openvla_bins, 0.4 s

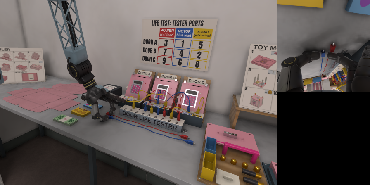R -150 122 799, 44 85 29, 41 -48 78, 19, tips 0 -22 157, 30 125 157, 0 20 160, -30 123 158. Base. Camera 402, 5 -94 -34

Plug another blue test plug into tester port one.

128 128 127 128 126 129 20 128 131 128 128 128 128 128 124 128 128 127 128 128 128 128
